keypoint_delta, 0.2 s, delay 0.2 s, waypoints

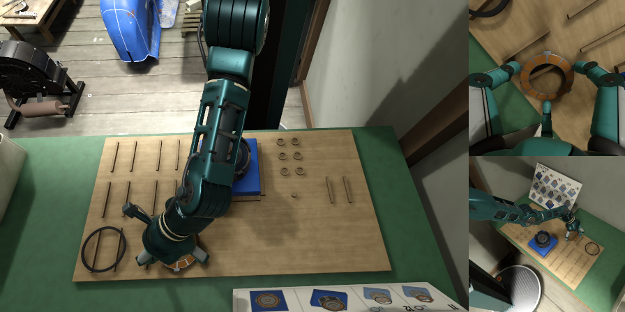R -135 597 90, -11 99 0, 84 10 53, 99, tips 0 -58 152, 50 29 153, -50 29 152. Base. Camera 1450, -1 89 46, 100 1 0

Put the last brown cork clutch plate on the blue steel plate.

R500502500520502512480498488t500504500i492495500m508495500 B500500501
